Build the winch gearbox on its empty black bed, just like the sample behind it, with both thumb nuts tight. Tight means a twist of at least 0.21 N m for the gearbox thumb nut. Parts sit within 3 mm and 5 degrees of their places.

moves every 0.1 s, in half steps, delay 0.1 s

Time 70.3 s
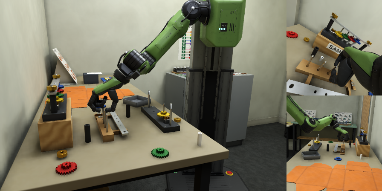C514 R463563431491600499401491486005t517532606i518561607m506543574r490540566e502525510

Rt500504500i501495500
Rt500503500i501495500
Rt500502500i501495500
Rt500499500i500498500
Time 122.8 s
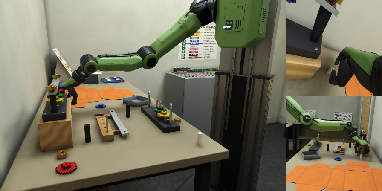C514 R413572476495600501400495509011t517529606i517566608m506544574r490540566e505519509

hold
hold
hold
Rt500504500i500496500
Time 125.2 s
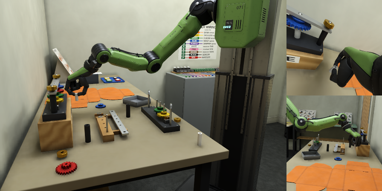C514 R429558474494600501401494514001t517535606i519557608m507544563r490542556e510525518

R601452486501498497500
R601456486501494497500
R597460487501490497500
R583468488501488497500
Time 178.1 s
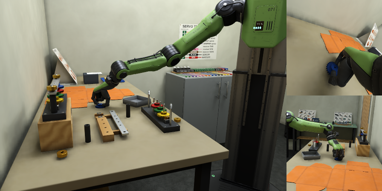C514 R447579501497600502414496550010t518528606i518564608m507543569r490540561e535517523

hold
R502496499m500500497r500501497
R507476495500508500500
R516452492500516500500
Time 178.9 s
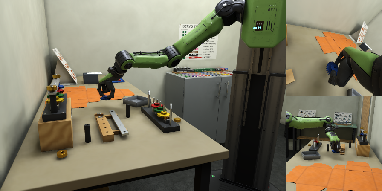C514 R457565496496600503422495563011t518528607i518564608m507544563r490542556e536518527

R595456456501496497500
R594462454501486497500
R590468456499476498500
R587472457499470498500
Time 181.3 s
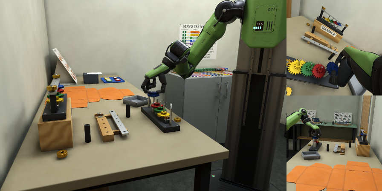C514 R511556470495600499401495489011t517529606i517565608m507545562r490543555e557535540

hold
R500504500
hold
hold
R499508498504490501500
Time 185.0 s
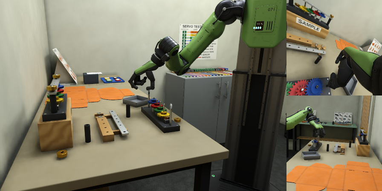C514 R498553478497600503403496524022t516521606i517573608m507544574r490540566e549530536

R462504524498532501500
R462504524500532500500
R462504526500532500500
R462506526498532501500
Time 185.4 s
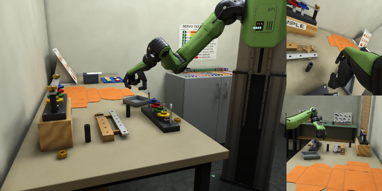C514 R490554483498600503412497547022t516521606i517573608m507544574r490540566e546528534

R461508526498534501500
R459510527498532501500
R457510528498532501500
R457510530500530500500
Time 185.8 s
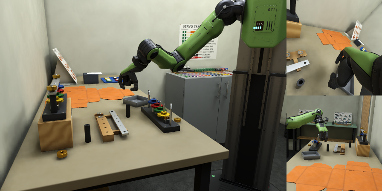C514 R481556488498600502425497566022t516521606i517573608m507544574r490540566e542525531

R459508529500524500500
R474506517501514502500
R492502507
hold
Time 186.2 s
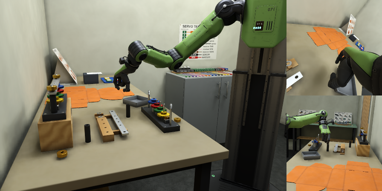C514 R474557493498600502436497577022t516521606i517573608m507544574r490540566e539522528

hold
R501500502 B501500501
B507500504
B519500510
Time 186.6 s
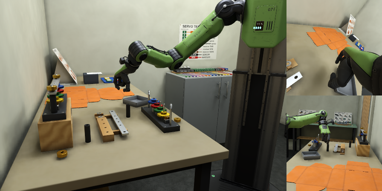C514 R474557493498600502436497577022t516521606i517573608m507544574r490540566e539522529

B533500517
B545501523
R497502492 B554501528
B560502531
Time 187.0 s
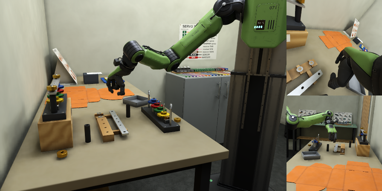C514 R468557470498600502432497573022t516521606i517573608m507544574r490540566e532522513

R502500499500500500500 B563502532
B563502532
B560502529
B552501526
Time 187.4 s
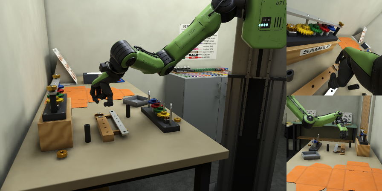C514 R461558430498600502425497566022t516521606i517573608m507544574r490540566e521522480

B542501520
B530501515
R502496506 B517500508
hold
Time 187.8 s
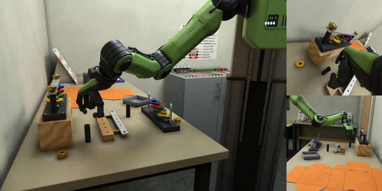C514 R458558405498600502422497562022t516521606i517573608m507544574r490540566e515522455

hold
hold
hold
hold
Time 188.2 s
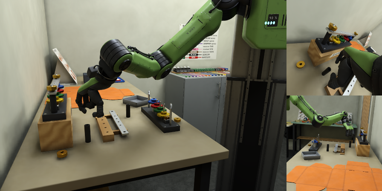C514 R458557406497600502422497562022t516521606i517573608m507544574r490540566e514522454

hold
hold
hold
hold
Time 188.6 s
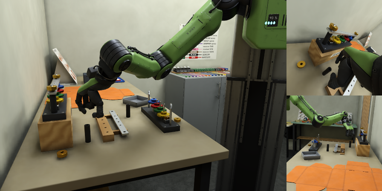C514 R458557406498600502422497562022t516521606i517573608m507544574r490540566e514522454

R494514502t501504500i501496500
R487530507500498500500t501505500i501495500
R487542507500494500500
R491546505500490500500t500501499i500499499
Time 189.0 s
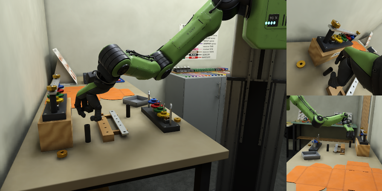C514 R457561406498600502421497561016t517525606i517568608m507544574r490540566e515523454

R495542504500488500500t500499500i500499500
R498532501500488500500i500498500
R500516500t500501500i500496499m500499499r500500499
Rt500501500i500499500m499500500r500500501
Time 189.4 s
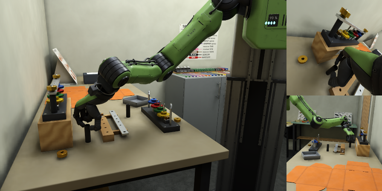C514 R456569407498600502416497555015t517525606i517567607m507544574r490540566e516524456

Rt500501500i500502500r500500501
Rm500500501
Rt500504501i500496501
Rt500505500i500496500
Ri500495500
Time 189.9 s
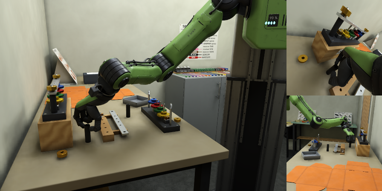C514 R456570407498600502416497555011t517528607i517565608m506544574r490540566e517525456

Rt501503500i501495500
hold
Rt500502500i500495500
R500500500500498500500t500499499i500499499r500500499
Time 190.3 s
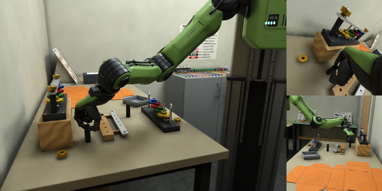C514 R456569407498600502416497555006t518531607i518560608m506544574r490540566e517525456

Rt500502498i500497498m500500498r500500498
Rt501505497i501495497m500500497r500500497
Rm500500497r500500497
Rt500506498i501493497m500500497r500500497
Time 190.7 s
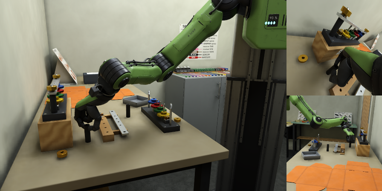C514 R456570407498600502416497554004t518532606i518560608m507544572r490540564e517525457

Rm500500497r500500497
Rm500500497r500500497
Rm500500497r500500497
hold
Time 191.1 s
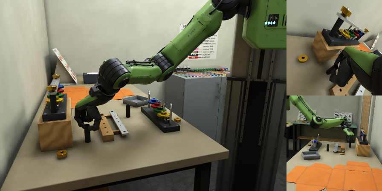C514 R456570407498600502416497554004t518532606i518560608m507544568r490540560e517525457

R501496497m500500497r500501497
R508474493500504500500
R519452487m500500497
R537446479500492500500m500501498r500501499
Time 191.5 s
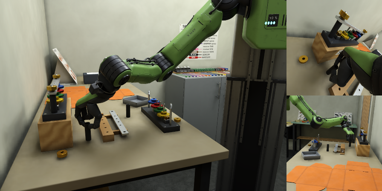C514 R457566406498600502417497555004t518532606i518560608m507544565r490541557e516524456

R551454471500476500500
R555464468500468500500
R551472470500466500500
R549478470500466500500
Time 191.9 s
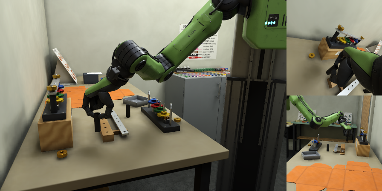C514 R467557400497600501409497540004t518532606i518560608m507545563r490542556e517525457

R549482470500466500500
R546482469500466500500
R546484469501466497500
R548484468499466498500
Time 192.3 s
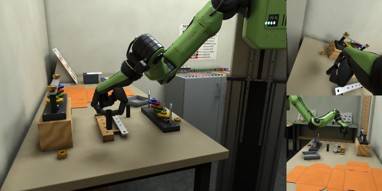C514 R476553394496600501401496516004t518532606i518560608m507545563r490542556e520528459

R549486470500466500500
R549486470500466500500
R551486470500466500500
R552488467499466498500
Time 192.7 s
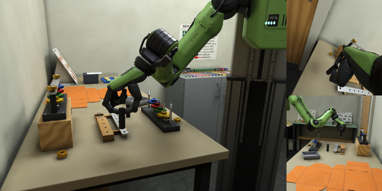C514 R486549388496600500400496491004t518532606i518560608m507545563r490542556e523531459

R552488467500466500500
R552488467500466500500
R554488466500466500500
R556488466499466498500
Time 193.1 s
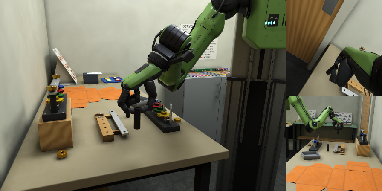C514 R497547382496600499406496467004t518532606i518560608m507545563r490542556e528534456

R556488466500468500500
R557488463500466500500
R559488462500466500500
R561490464500466500500
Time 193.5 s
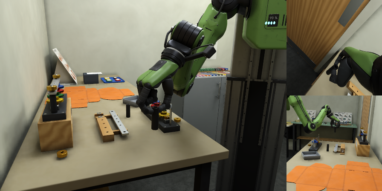C514 R509544374497600498417496444004t518532606i518560608m507545563r490542556e535538451

R561490464500468500500
R558490465500470500500
R550492468500472500500
R531496481
